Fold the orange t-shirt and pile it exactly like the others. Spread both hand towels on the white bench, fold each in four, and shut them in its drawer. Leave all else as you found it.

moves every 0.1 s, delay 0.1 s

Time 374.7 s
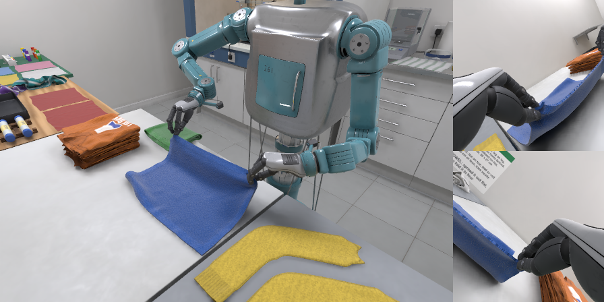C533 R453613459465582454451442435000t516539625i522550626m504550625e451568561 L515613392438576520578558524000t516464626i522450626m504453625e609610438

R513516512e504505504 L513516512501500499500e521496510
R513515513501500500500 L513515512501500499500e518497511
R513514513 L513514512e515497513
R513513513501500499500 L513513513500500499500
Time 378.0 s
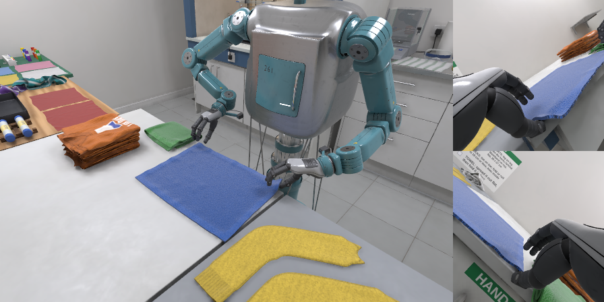C533 R472632478465581453452441435045t515517625i521577625m504577625e460577569 L535632410438578508577559526045t515483625i521423626m504423625e635601459

R504499503 L505499503
R508497507 L509497507
R510495510 L512495510
R510494509500499499500 L511493510
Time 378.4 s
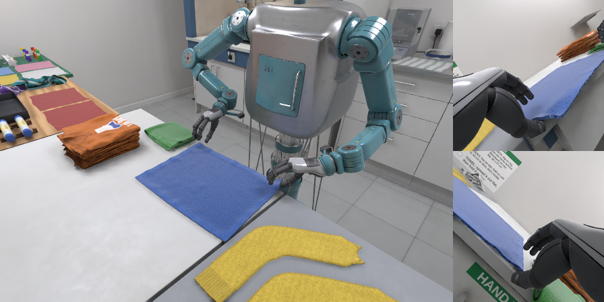C533 R474631479465581453452441435045t515517625i521577625m504577625e460577569 L537631411438578508577559527045t515483625i521423626m504423625e636600461

R508491504502497498500 L507491506499502498500
R505488499505494498500 L502488502498504496500
R503484494507492497500e489483501 L498484501498507494500
R503480492508491496500e487480500 L496480501497508493500
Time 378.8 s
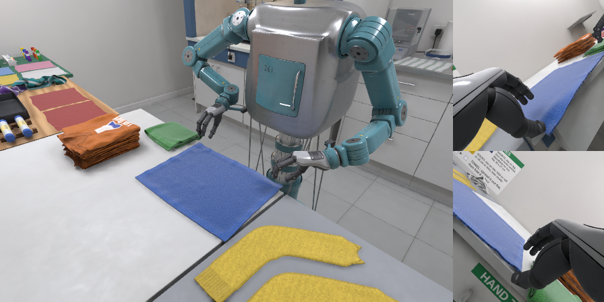C533 R478627481468583454453444431045t515517625i521577625m504577625e460574572 L541627414440580508579557524045t515483625i521423626m504423625e640598461

R505479491507491496500e489482499 L495478501497507492500
R504484493505494497500 L496478501498506493500
L497486501499504496500
L499495500
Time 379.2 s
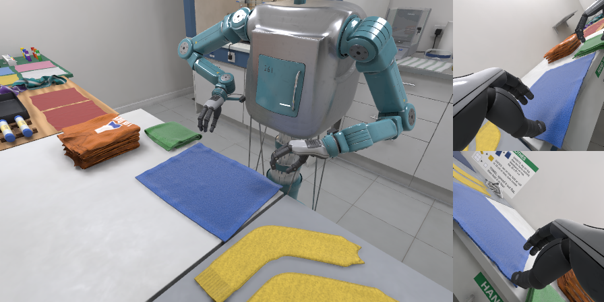C533 R479620478478589459459454421046t515517625i521577625m504577625e456568571 L539619414450586510586549513045t515483625i521423626m504423625e641598452

R500500500
hold
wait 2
B501500500
B510500500
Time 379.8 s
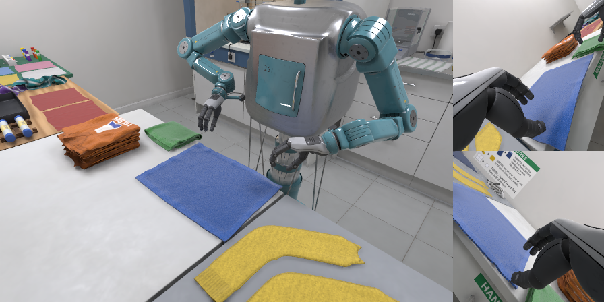C533 R480620478478589460459454421046t515517625i521577625m504577625e455568571 L539618414451586511587548512045t515483625i521423626m504423625e641598450

B524500500
B535501500
L498501498500500499500 B535501500
B524500500
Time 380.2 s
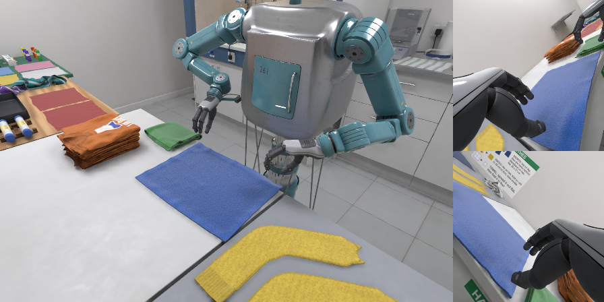C533 R473620472478589460459454421046t515517625i521577625m504577625e449568565 L533618408451586511587548512045t515483625i521423626m504423625e634598445

hold
hold
hold
hold
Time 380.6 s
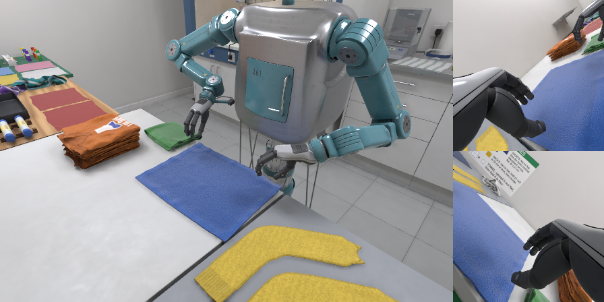C533 R468620467478589460459454421046t515517625i521577625m504577625e444568561 L528618404451587511587547512045t515483625i521423626m504423625e630598440

hold
hold
L500500500
hold
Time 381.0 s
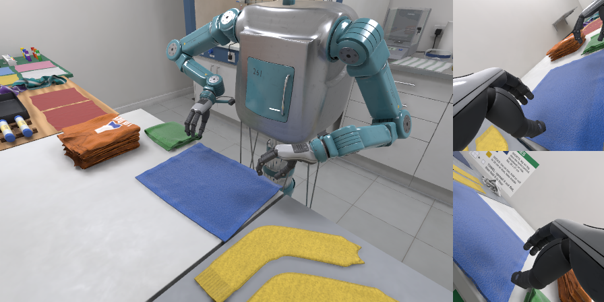C533 R469620468478589460459454421046t515517625i521577625m504577625e444568561 L528618404451587511587547512045t515483625i521423626m504423625e630598440

hold
hold
R501500493502496500500 L493499499499503498500
R502500486504492499500 L485497497498505497500
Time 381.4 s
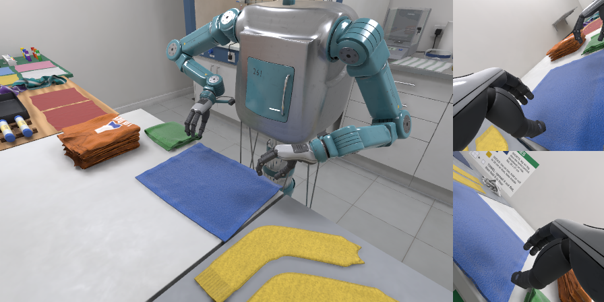C533 R469620467478589460459454421046t515517625i521577625m504577625e444568561 L528618404451587511587547512045t515483625i521423626m504423625e630598440

R501499482505490499500 L480497495498507496500
R502499482505489499500 L479497496498507495500
R504500482505488499500 L478497496498508495500
R504500482505488499500 L477497496498508495500
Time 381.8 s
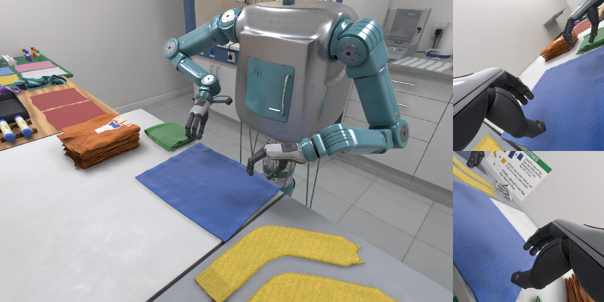C533 R470620461484592463470460413046t515517625i521577625m504577625e441566557 L521617403457590512590543503045t515483625i521423626m504423625e622602430

R505500482506488498500 L475498496498509495500
R506500482506487498500 L474498496498509494500
R507501482506485498500 L472498496497510494500
R509501482507484499500e488485473 L471499495497510494500
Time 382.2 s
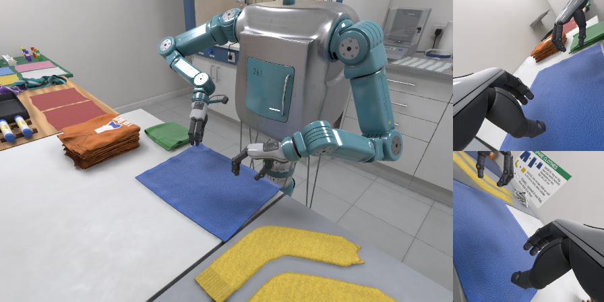C533 R472620454492595469485468406046t515517625i521577625m504577625e438563549 L511616401466593514593535490045t515483625i521423626m504423625e610604417

R510500482507484499500e488482469 L470499495497511494500
R511500483507484498500 L469499495497511494500
R512501485507483499500 L468499496496511494500
R513501486506482500500 L467500497496511494500
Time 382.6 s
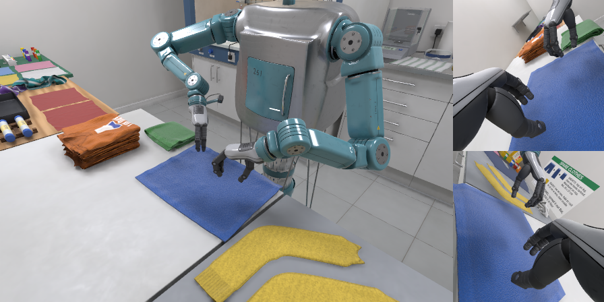C533 R476620446500597478507478403046t515517625i521577625m504577625e433557537 L499616399477596514593526473045t515483625i521423626m504423625e593603405

R514502488505482502500 L468502497496510495500
R515503490505482502500 L469504497496509496500
R517503493505483502500 L470506497495509497500
R517503494504484502500 L471506497495509497500
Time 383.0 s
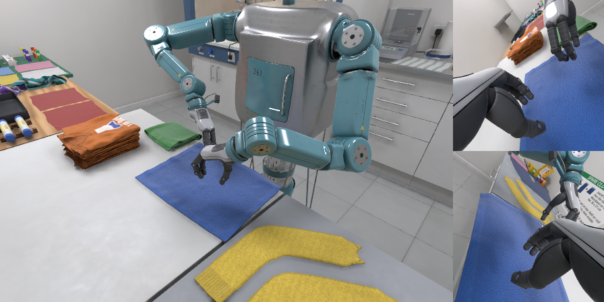C533 R482622442503599486533486407046t515517625i521577625m504577625e431548523 L485617398487599511589516458045t515483625i521423626m504423625e576598398

R518504496504484502500 L472507497496509497500
R518505497504485502500 L474508498497508497500
R517505499503486502500 L476509498497507497500
R517504500503487502500 L477509498496507497500e474484496
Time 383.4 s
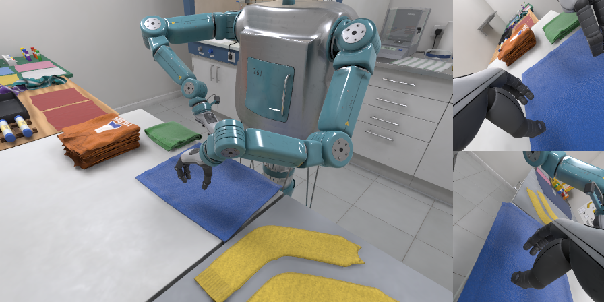C533 R489623440503600492552492415046t515517625i521577625m504577625e433539508 L475619397493599507584510447045t515483625i521423626m504423625e561592396

R516503501503488501500 L478509499496507498500e476481494
R516504501503488501500 L480509498497506498500
R515504502503489501500 L481508498497505498500
R514504503503490502500 L482508499497505498500
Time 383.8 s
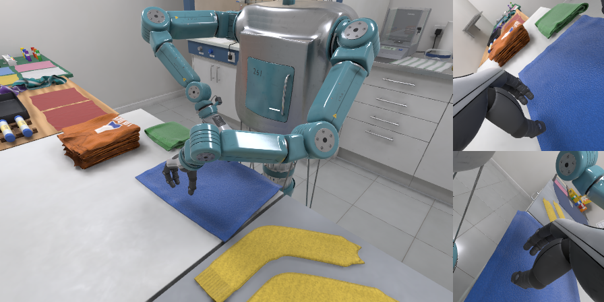C533 R496625440501600497569497427046t515517625i521577625m504577625e438532496 L465624396498600503578503438045t515483625i521423626m504423625e551585395

R509502502 L489505499
R503501500500498500500 L496501500
R501500501 L500500500500500500500
hold
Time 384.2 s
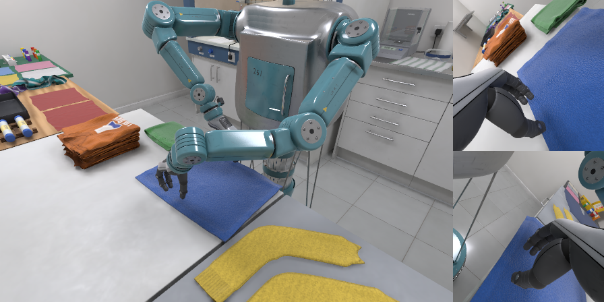C533 R500626441500600500575500434046t515517625i521577625m504577625e442528489 L460626395500600500575500434045t515483625i521423626m504423625e544581396

R500500500
hold
hold
R500503500 L500503500
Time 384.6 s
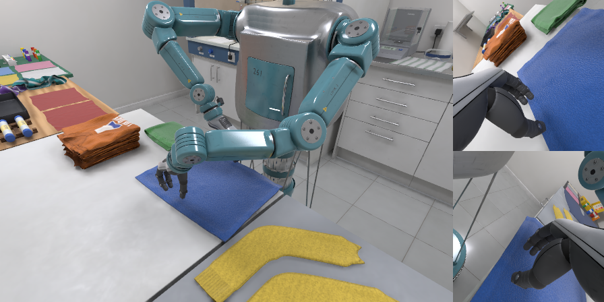C533 R500626441500600500575500434046t515517625i521577625m504577625e442528489 L460626395500600500575500434045t515483625i521423626m504423625e544581396

R500506500 L500506500
R500510500 L500510500
R500512500 L500512500
R501513500 L500514500
